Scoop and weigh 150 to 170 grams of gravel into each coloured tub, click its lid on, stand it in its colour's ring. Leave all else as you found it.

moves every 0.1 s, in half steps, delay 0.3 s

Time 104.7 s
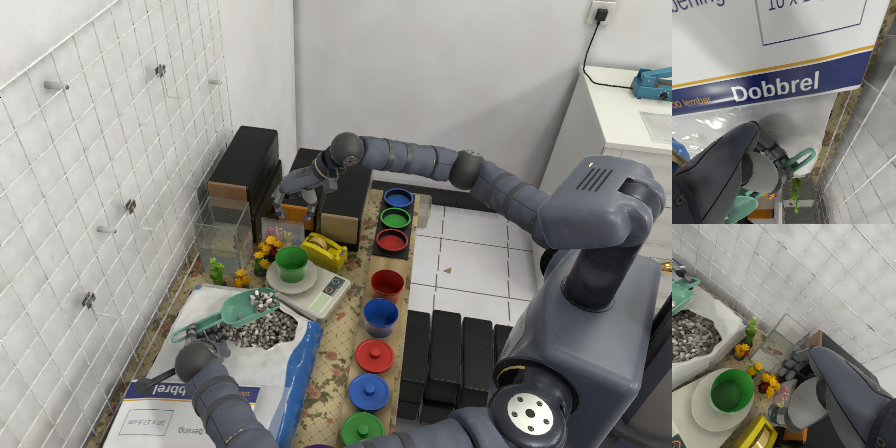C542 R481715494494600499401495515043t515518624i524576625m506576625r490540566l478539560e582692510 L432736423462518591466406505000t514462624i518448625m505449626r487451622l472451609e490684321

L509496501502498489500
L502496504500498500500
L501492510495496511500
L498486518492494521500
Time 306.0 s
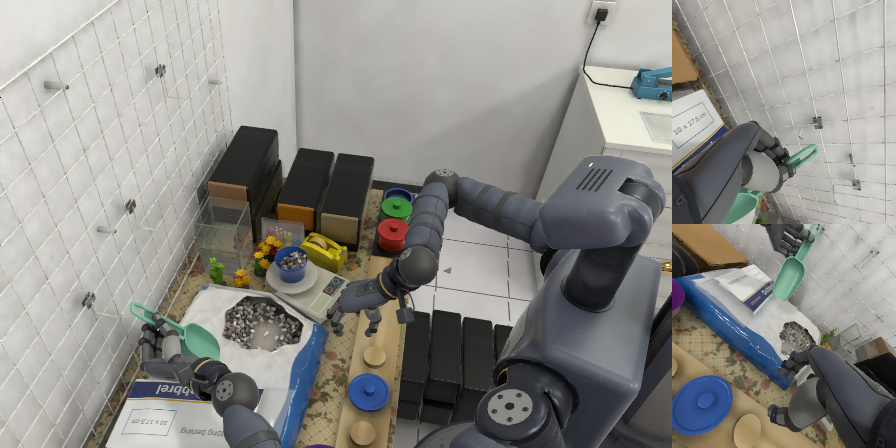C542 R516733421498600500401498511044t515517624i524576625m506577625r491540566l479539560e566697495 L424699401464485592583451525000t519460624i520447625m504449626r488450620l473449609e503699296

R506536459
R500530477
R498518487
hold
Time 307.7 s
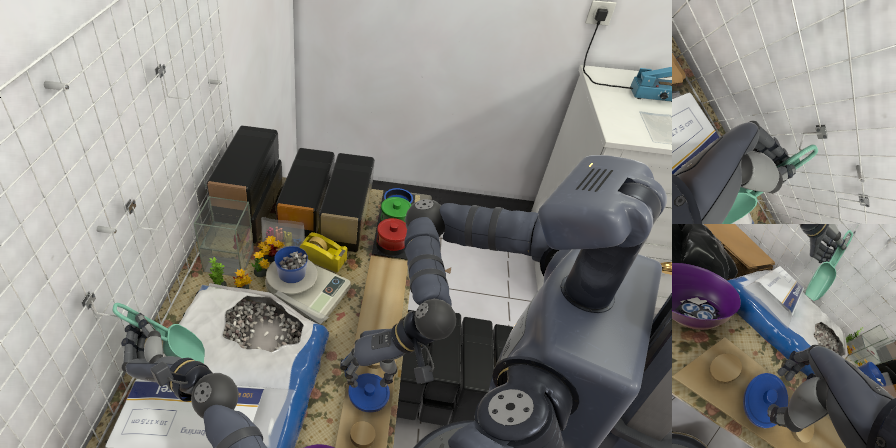C542 R523744401500600500401500511044t515517624i524576625m506577625r491540566l479539560e556705479 L415701402465485592584451524000t518460624i519446626m504448626r488450620l473449609e501702301

R503532499 L483508501500502507500e500526514
R500528500 L488510500500500504500i497517491m500507497r500503498e503524511
R502518501 L496510500e502518508
R502508501 L500506500499500502500
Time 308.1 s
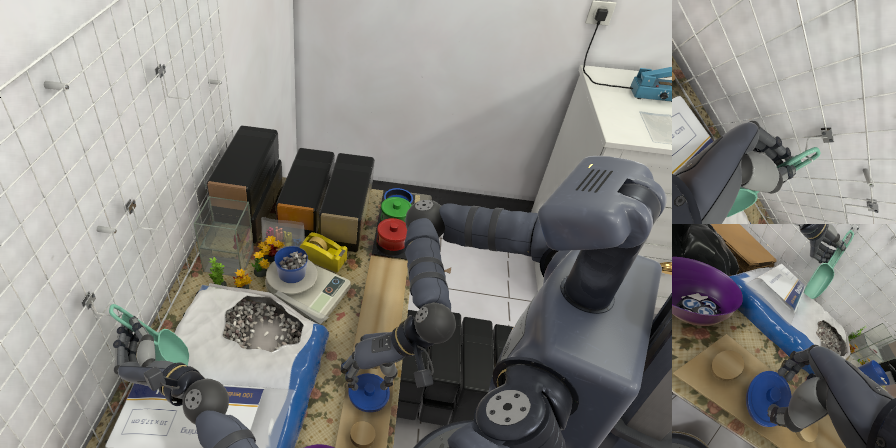C542 R523749401500600500401500511044t515517624i524576625m506577625r491540566l479539560e557706479 L411705403466484593586455523000t518461624i522447625m504448626r489449620l472449609e500708305

Lt498476489i496518491m501507496
hold
Rt500504500i500496500m500496500 Lt499481492i497515493m501506497r500502499
Rt500512500i500488500m500488500 Lt500494498i501506498m500502499r500501500
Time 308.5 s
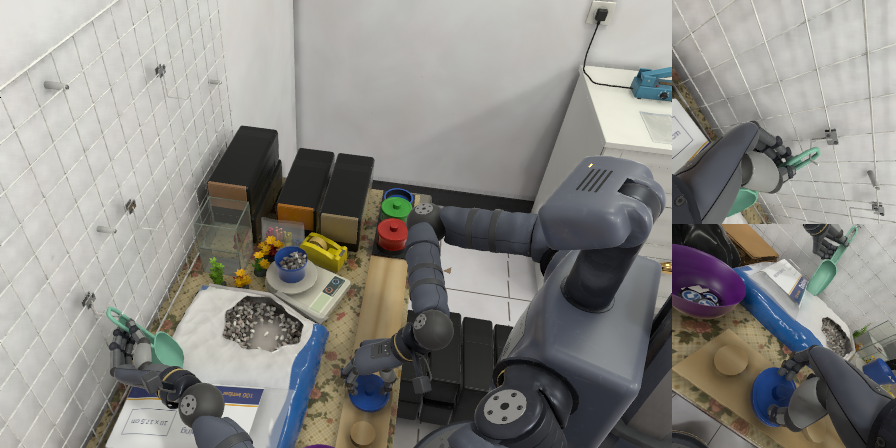C542 R523752401500600500401500511044t515517624i524576625m506577625r491540566l479539560e557707479 L410706403467483593587457523000t518461624i524448625m504448626r489449620l472449609e500710306

L502498501t501501500i502500500m499499500r500499500l500499500
Rt500512500i500487500m500488500 Lt500502500i501498500m499498500r500497500l500497500
Rt500510500i500494500m500495500 Lt499503500i501497500m500497500r500496500l500496500
Rt500504500i500495500 Lt499504500i501496500m500495500r500495500l500495500
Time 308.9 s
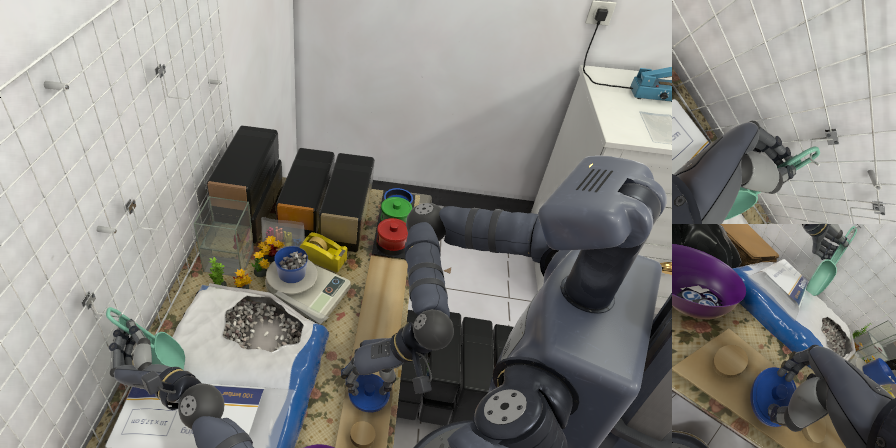C542 R523752401500600500401500510037t515520625i524572626m506572625r491540566l479539560e557707479 L410706403467484593587457524000t519461624i524447625m505448626r488449620l472449609e501710306

R500504500t500506499m500500499 Lt498513500i499488500m500489499r500491501l499487500
Rt501510497i499494498m500494498r499500499l500500499 Lt498514500i498486500m500484500r499485501l499486501
Rt502519493i498490496m499490496r500500497l500500497 Lt498510500m500488500l499490501
Rt502522491i498488495m499488495 Lt498504500i498495500m500493500l500492500
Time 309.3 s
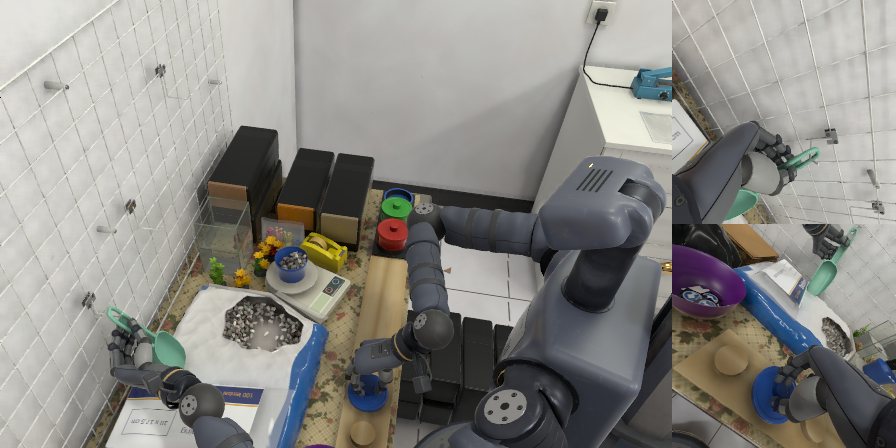C542 R523752401500600500401500510018t515529625i524561626m506564626r491540566l479539560e557707479 L410706403467484593587457524005t518464624i524444625m504445626r488445620l473445609e501710306

Rt502520493i498490497r500500497l501500497 Lr500497500l501495500
Rt502520493i498490497r500500497l501500497
Rt502522492i498489496m500489495
Rt502521492i498490496r500500497l500500498
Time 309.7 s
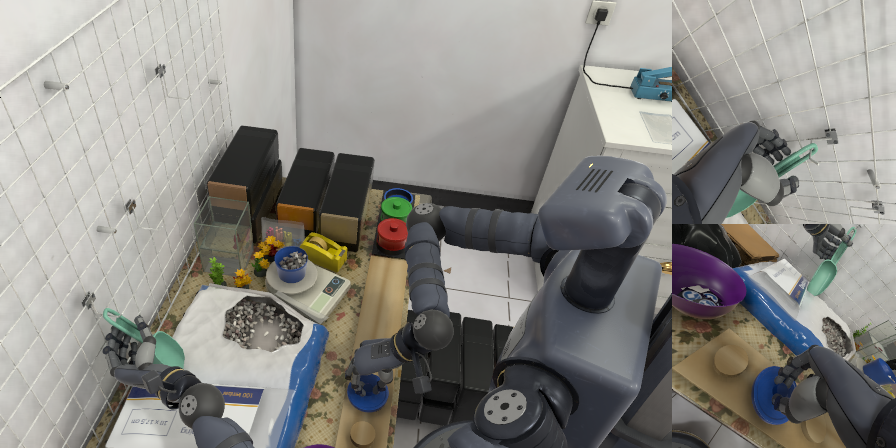C542 R523752401500600500401500510013t515533624i524559625m506562625r490540564l479539557e557707479 L410706403467484593587457524032t516477624i522430625m504430626r488431621l472431609e501710306

Rt502520493m500490496r500500497l500500498
Ri498491497l500500498
Rt501519493r499501498l500501498
Rt501518494
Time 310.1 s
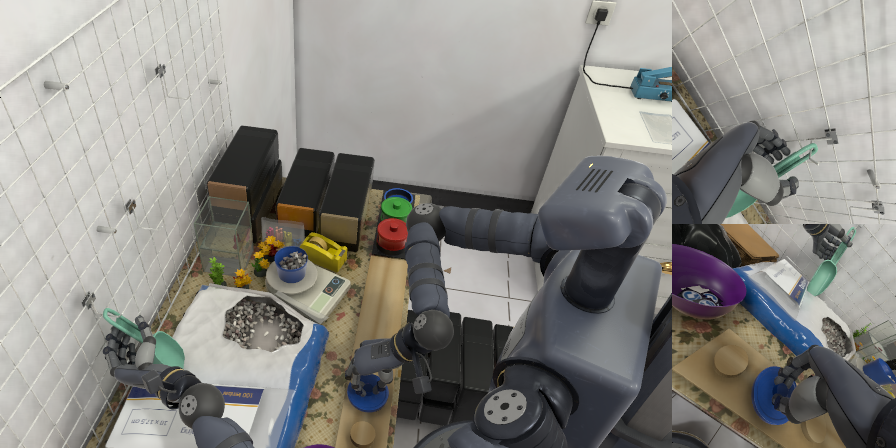C542 R523752401500600500401500511012t515533624i524558625m506562625r491540560l479539554e557707479 L410706403467484593587457524033t515477624i521430625m504429625r488429621l473427609e501710306

Ri499492497
Rm500491496r500501499l500501499
Rt501517494
Rr500501499l500501499
Rr500501499
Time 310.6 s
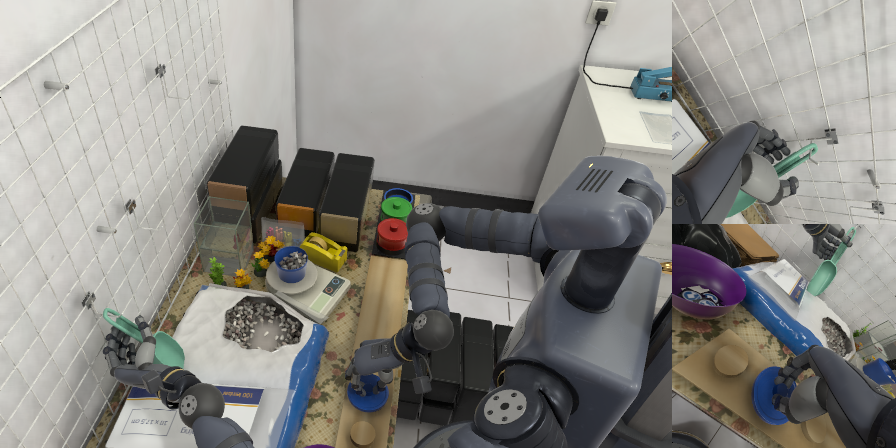C542 R523752401500600500401500511013t515532624i524558625m506562625r490541557l479540552e557707479 L410706403467484593587457524033t515477624i521430625m504429625r488429621l473427609e501710306

Rr500502499
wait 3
R500494500 L503502492
R500484500 L505502484
R500468500 L511504471e518512478
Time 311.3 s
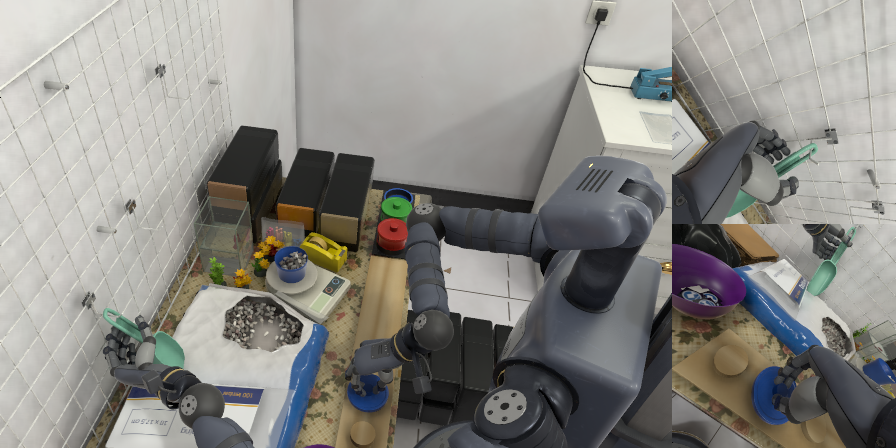C542 R523752401500600500401500511013t515532624i524558625m506562625r490543556l478542551e557707479 L410706403467484593587457524033t515477624i521430625m504429625r488429621l473427609e501710306

R499452502 L517506461t500504500i500495500m500496500r500496500l500496500e525518471
R492438509 L528504454t500512500i500487500m500488500r500487500l500489500e532514459
R485432521 L541498453t500513500i500487500m500487500r500487500l500487500e538512453
R481438547 L560490452e550516446
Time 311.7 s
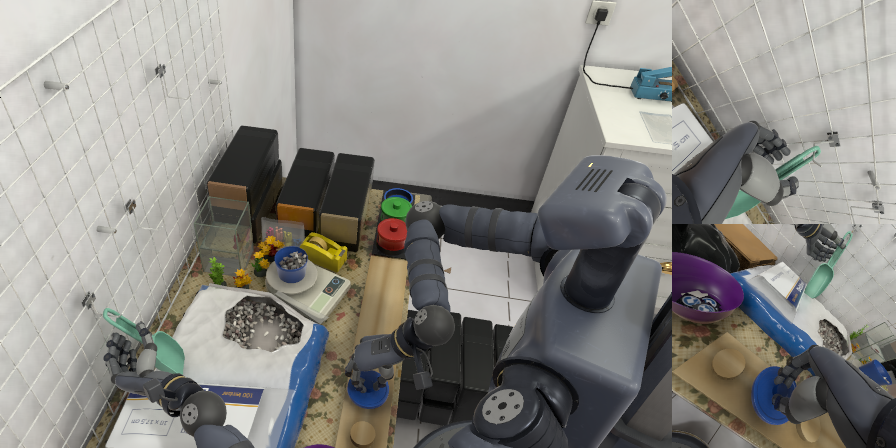C542 R523747401500600500401500511013t515532624i524558625m506562625r490543556l478542551e557706479 L411707399467484593587457524033t515477624i521430625m504429625r488429621l473427609e502711303

R480448570 L576484453e557514441
R479458591 L583480457e562512442
R478466604 L581478461e561512451
R477472610 L563484471e552516466
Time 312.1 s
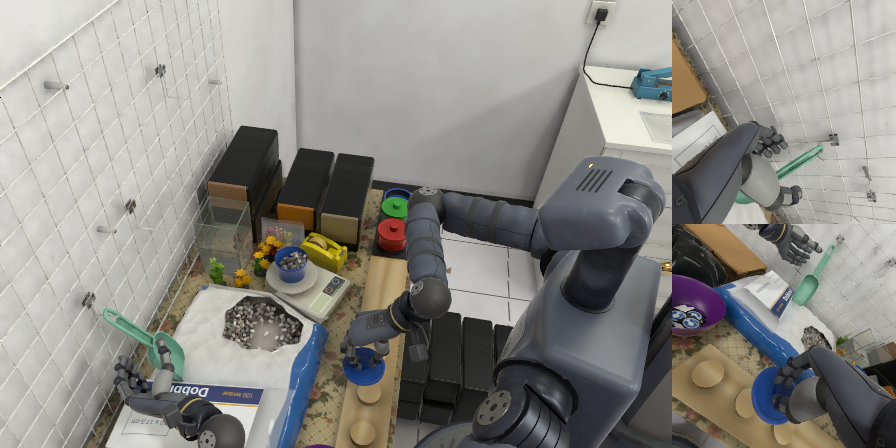C542 R519734408500600500401500510013t515532624i524558625m506562625r490543556l478542551e557699483 L422706388467484593587457524059t515490624i521417625m504416625r488416621l473414609e511714293

R473474608 L542490481e535514482
R464478604 L520496491
R455482604
R445486600 L500500500
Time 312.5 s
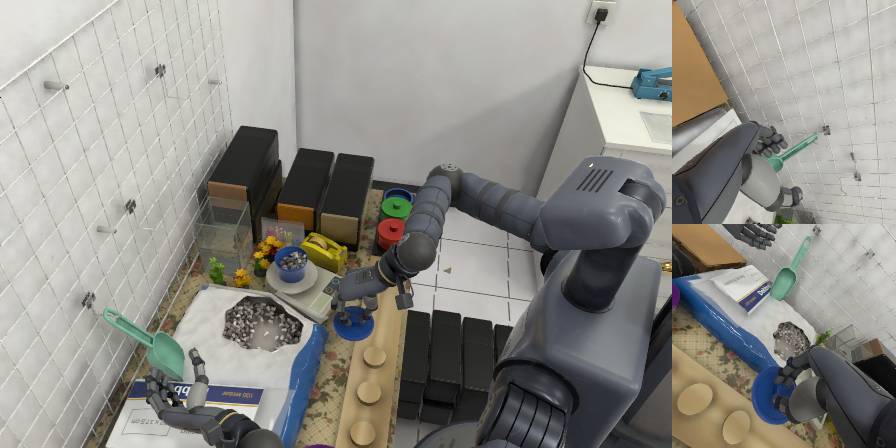C542 R514727430500600500401500510013t515532624i524558625m506562625r490543556l478542551e569694499 L437702381467484593587457524060t515491624i521416625m504416625r488416621l473413609e523716283

R439488599
R437490598e523488516
R437490595
R436492588
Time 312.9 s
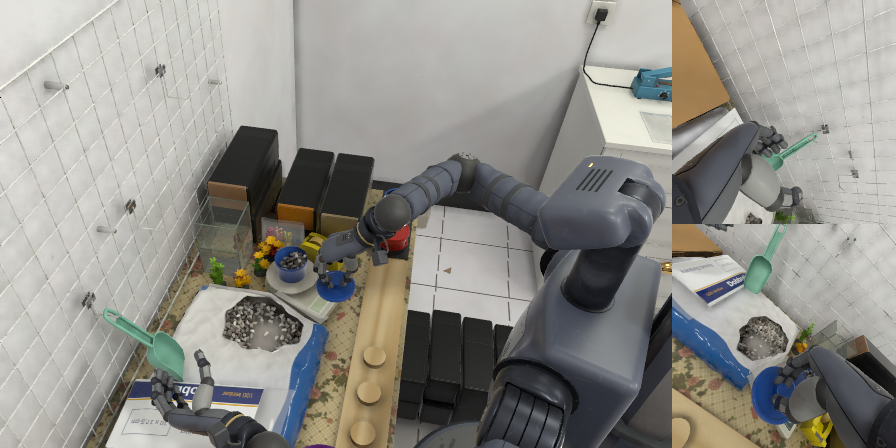C542 R502723455501600500401501510013t515532624i524558625m506562625r490543556l478542551e581692509 L439702380467484593587457524060t515491624i521416625m504416625r488416621l473413609e526717282

R438496574
R442500556
R450502539
R460504522
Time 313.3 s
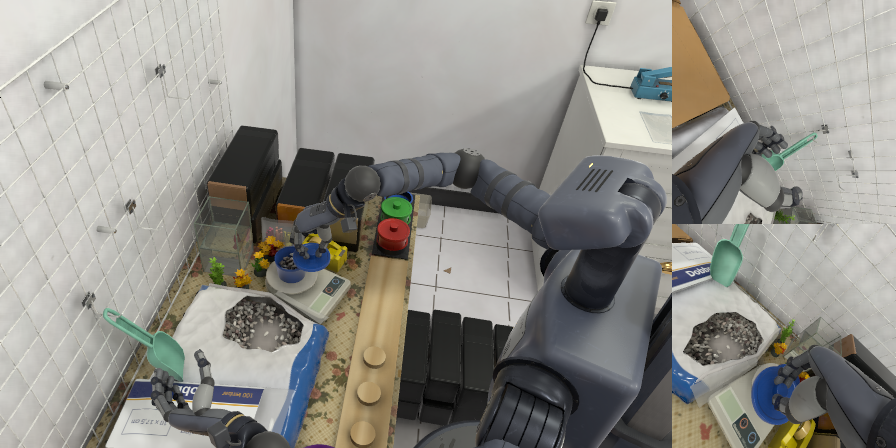C542 R490721471501600500401501510013t515532624i524558625m506562625r490543556l478542551e582691510 L439702380467484593587457524060t515491624i521416625m504416625r488416621l473413609e526717282

R473504514
R487502506
hold
hold
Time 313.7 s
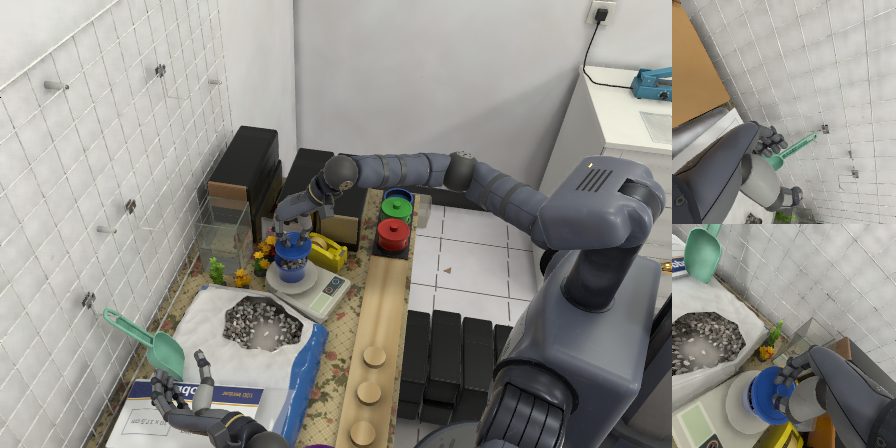C542 R479722479501600500401501510013t515532624i524558625m506562625r490543556l478542551e577691506 L439702380467484593587457524060t515491624i521416625m504416625r488416621l473413609e526717282

hold
hold
hold
R500500500
hold
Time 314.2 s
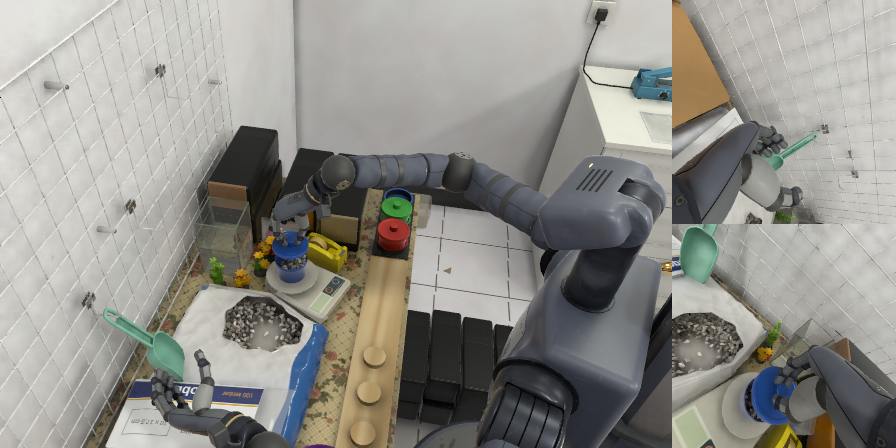C542 R479722480500600500401500510013t515532624i524558625m506562625r490543556l478542551e576691506 L439702380467484593587457523060t515491624i521416625m504416625r488416621l473413609e526717282

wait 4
Rm499490496
R500504500
R500516500
R500530500
R500538500
R498540499
R500536500
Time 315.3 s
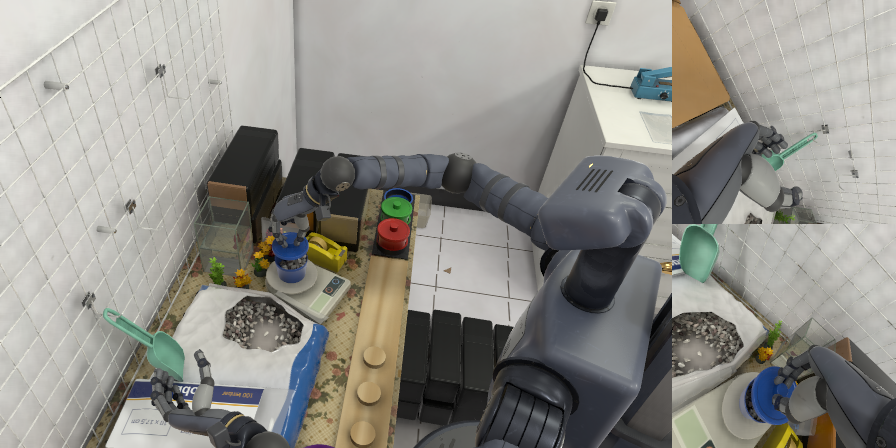C542 R479724479500600500401500510013t515532624i524558625m506562625r490543556l478542551e577693506 L439702380467484593587457523060t515491624i521416625m504416625r488416621l473413609e526717282

R500532500e506512501
R500526500e503504502
R502536501500500500500e506514501
R501544503t502518494i498491497e504518500
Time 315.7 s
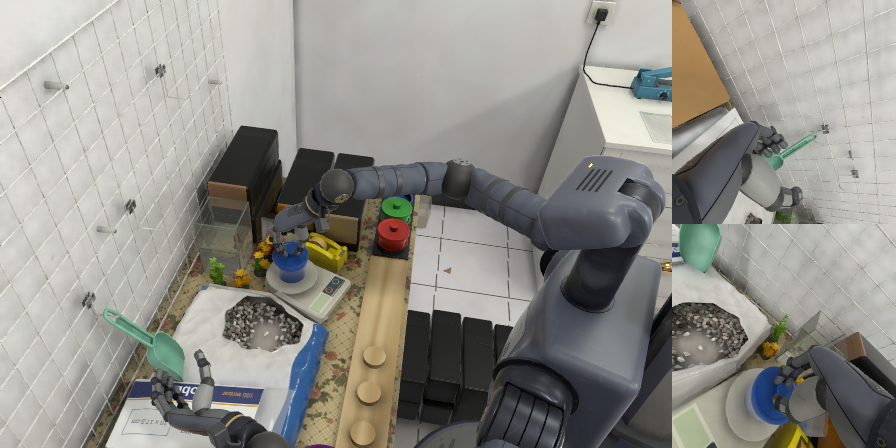C542 R479732479500600500401500510013t515532624i524558625m506562625r490543556l478542551e577696506 L439702380467484593587457523060t515491624i521416625m504416625r488416621l473413609e526717282

R501550503t503519494i498490497e504518500
R501552503t503520493i498489496m500487494e503520499
Rt503520493e504520500
hold
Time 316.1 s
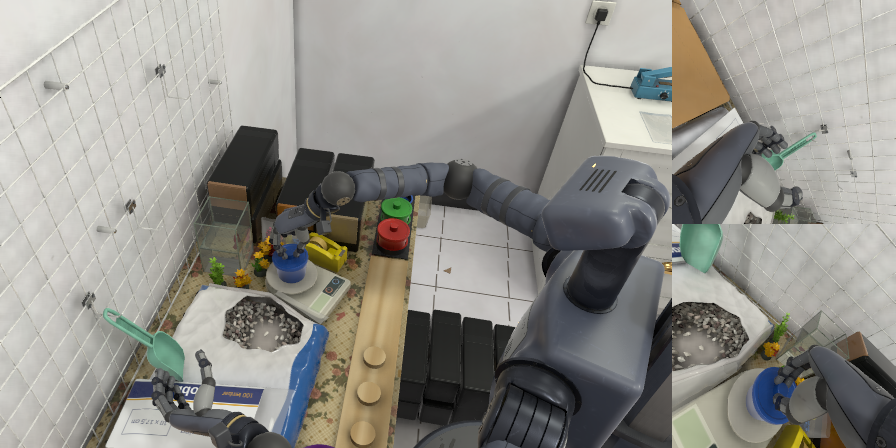C542 R479732479499600500401499510013t514534623i524559625m506563626r490543556l478542551e577696506 L439701380467483593588458523060t515491624i521416625m504416625r488416621l473413609e526717282

R500538504t503522492
R500528504t503523492i497490496
R500514504
R500496504
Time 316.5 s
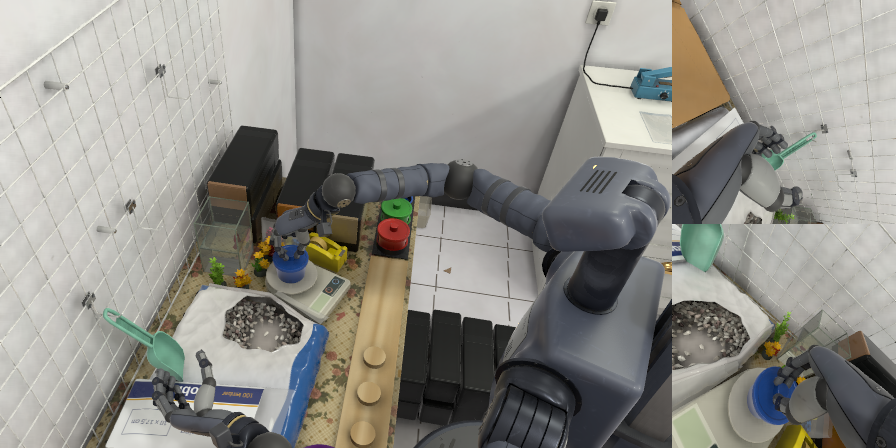C542 R479733479498600500401498510011t514533623i524557625m506562625r490543556l478542551e578696507 L439702380467483593588458523060t515491624i521416625m504416625r488416621l473413609e526718282

R501476503t503522492i498491496
R499460502t503519493i499492497m500489496
R500458500t502518494i499492497m500489496
R501474498t501512496i499495498m500492497
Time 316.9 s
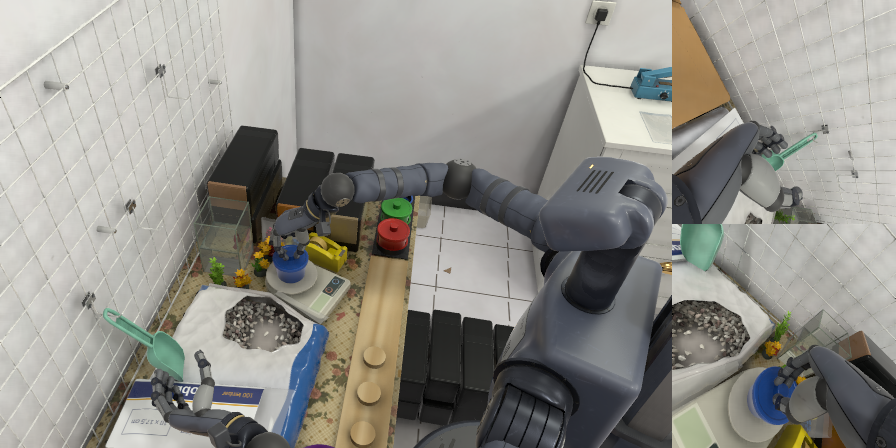C542 R479733479500600500401500510012t514533624i523557625m506562625r490543556l478542551e577695507 L438702380467484593587457524060t515491624i521416625m504416625r488416621l473413609e526717282

R500488500t501513496m500491497
Rt502514495i498494498m500491496
Rt502516495i498493498m500490496 L500500500
hold
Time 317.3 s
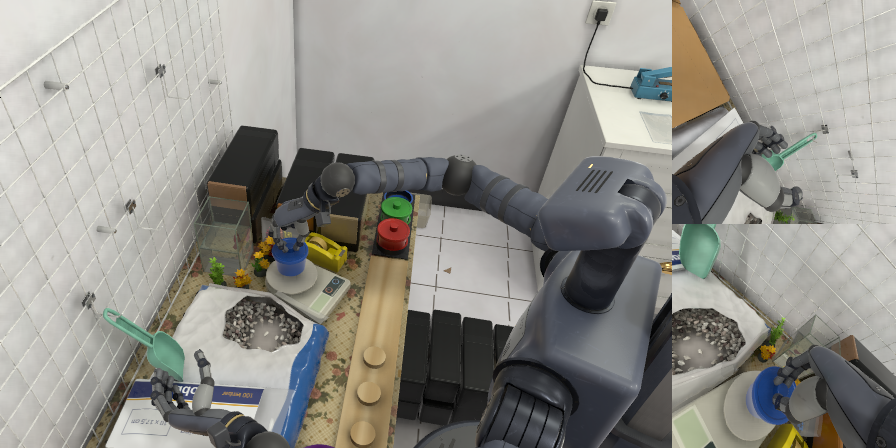C542 R479726479500600500401500510012t515533624i524558625m506563626r490543556l478542551e577692507 L439702380467484593587457524060t515491624i521416625m504416625r488416621l473413609e526717282

Rt501517494
hold
Rt501516495
hold
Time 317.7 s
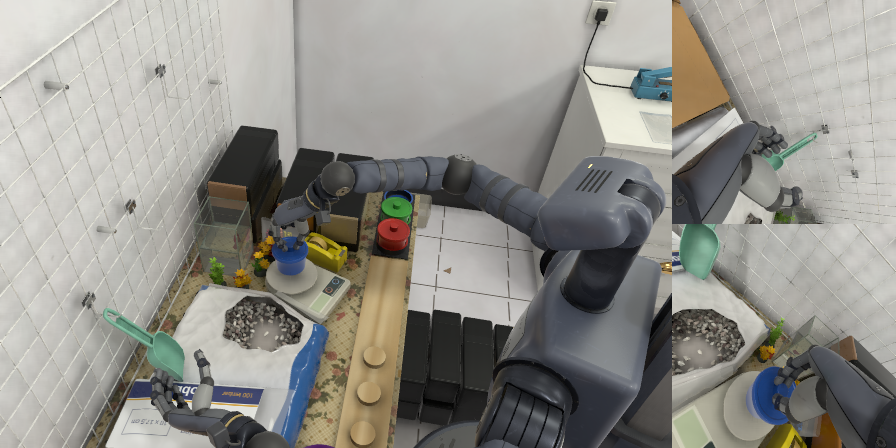C542 R479726479500600500401500510012t515533624i524558625m506563626r490543556l478542551e577692507 L439702380467484593587457523060t515491624i521416625m504416625r488416621l473413609e525717282

hold
Rt501515495
Rt501514495i499494497m500491496
Rt501514496i499494498
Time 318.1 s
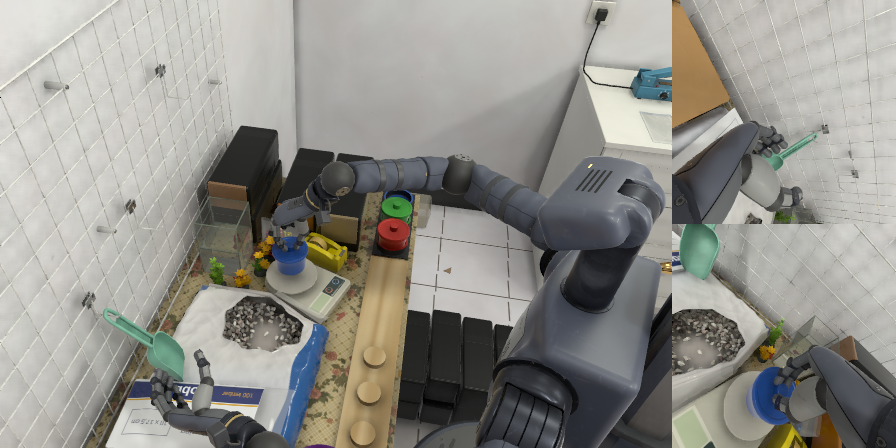C542 R479726479500600500401500510012t515533624i524558625m506563626r490543556l478542551e577692507 L438702380467484593587457523060t515491624i521416625m504416625r488416621l473413609e525717282

hold
Rt501515495
hold
hold
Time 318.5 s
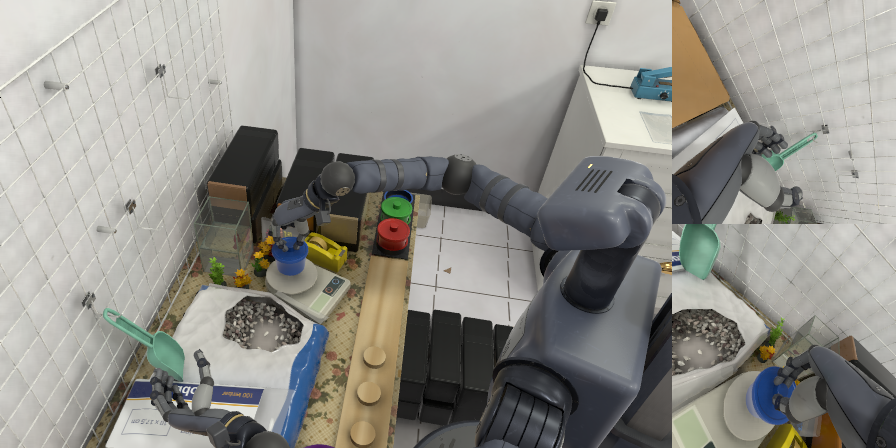C542 R479726479500600500401500510012t515533624i524557625m506563626r490543556l478542551e577692507 L438702380467484593587457523060t515491624i521416625m504416625r488416621l473413609e525717282

Rt501514496i498495498
R506494499
R517488496t501513496
R539480494500502500500m500492497
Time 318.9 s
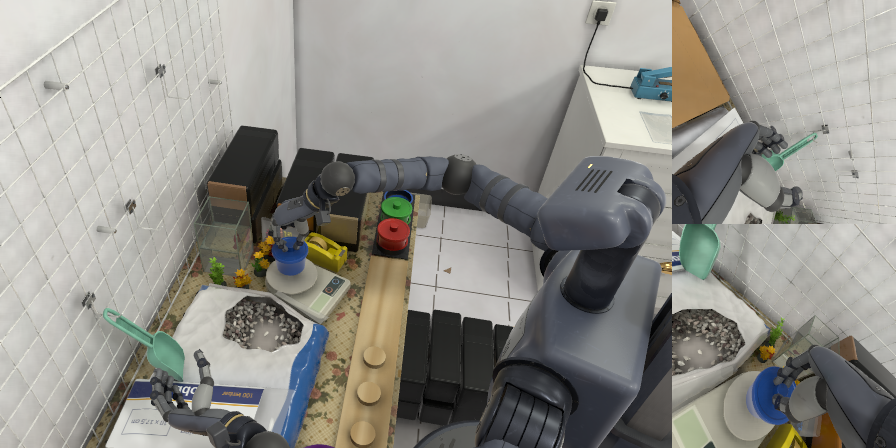C542 R479726479500600500401500510012t515533624i524557625m506563626r490543556l478542551e577692507 L438702380467484593587457523060t515491624i521416625m504416625r488416621l473413609e525717282

R562474491500504500500t501512496i499495498
R585474491500506500500
R603480493500508500500
R613490497499510497500e578494537
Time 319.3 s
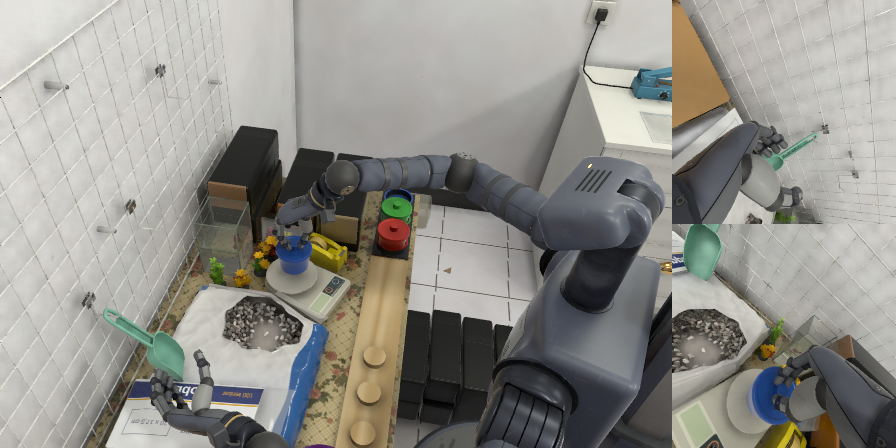C542 R483724479500600500401500511012t515533624i524558625m506563626r490543556l478542551e579692508 L438702380467484593587457523060t515491624i521416625m504416625r488416621l473413609e525717282

R617494502499512497500t502514495m499491496e584492535
R616496510498514499500t502515495e593492532
R612500524499514497500i498494498m499490496
R603498542501516498500t501516495i498493498
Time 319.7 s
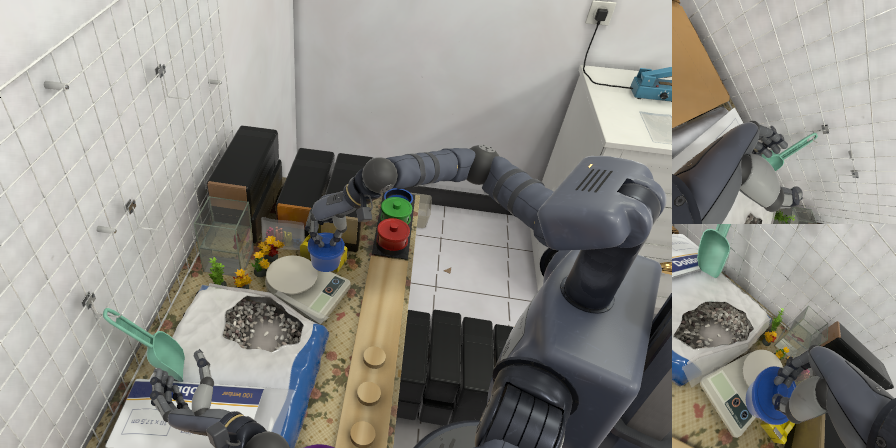C542 R503720478499600500401499517013t515533624i524558625m507563626r490543556l478542551e594691516 L438702380467484593587457523060t515491624i521416625m504416625r488416621l473413609e526717282

R596504562499518497500t501517494
R581502578498518499500
R565502592498514499500
R549502603501512498500t501516495
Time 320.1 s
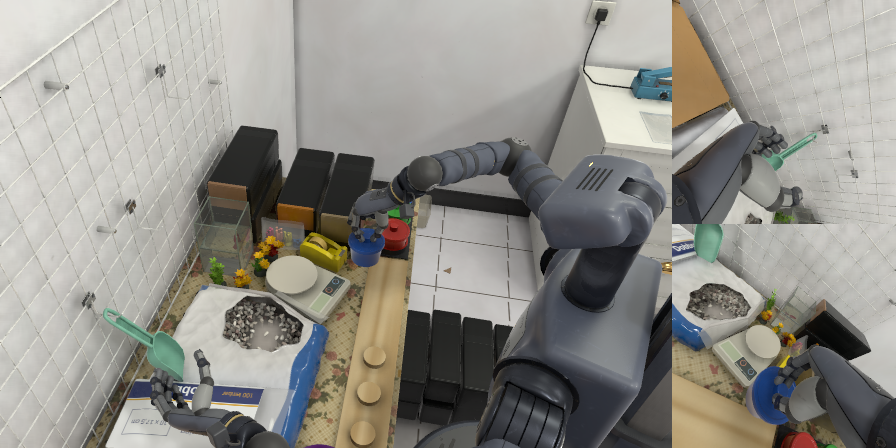C542 R529720484499600501404499529012t515533624i524558625m505563626r490543556l478542551e621690523 L439702380467484593587457523060t515491624i521416625m504416625r488416621l473413609e526717282

R535500611501510498500
R527500616501510498500t500515495
R525500619500510500500
R528502618500510500500t500514496i499494498
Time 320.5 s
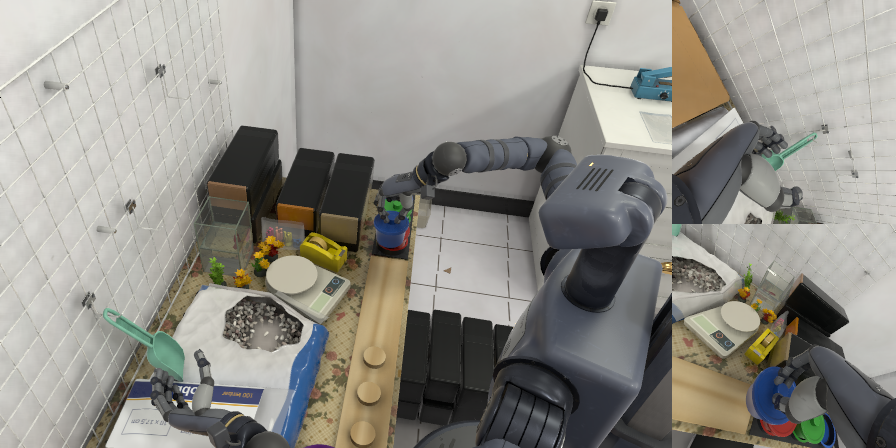C542 R541720502500600500407500538012t515533624i524558625m505563626r490543556l478542551e637689523 L439702380467484593587458523060t515491624i521416625m504416625r488416621l473413609e526717282

R526502617500510500500t500513496m501491496
R525502616502510501500
R524504614502508501500t500513496i499495498
R524514602500508500500t500512496
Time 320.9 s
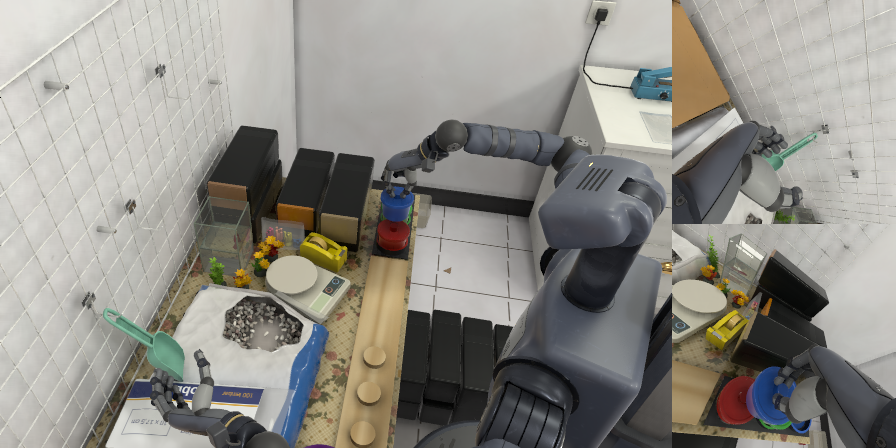C542 R546721527500600500410500544012t515533624i524558625m505563626r490543556l478542551e648687521 L439702380467484593587457523060t515491624i521416625m504416625r488416621l473413609e526717282

R519528587500506500500i499496498m499492496
R514544565503504499500
R510558541t501513496e499502502
R505560522t501515495i498495498m500490496
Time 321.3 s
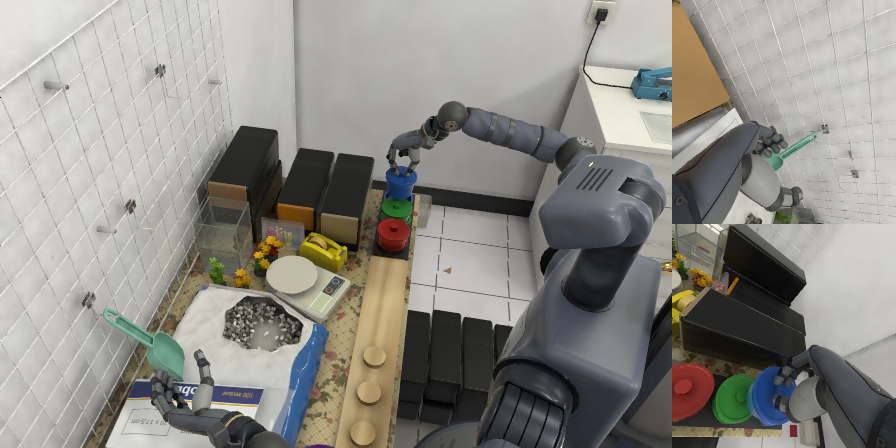C542 R551722551500600499413500550012t514533624i524558625m507563626r490543556l478542551e649688520 L439702380467484593587457523060t515491624i521416625m504416625r488416621l473413609e526717282

R502552508t501518494i498493498m500489496
R502546501
R500536500
R500524500
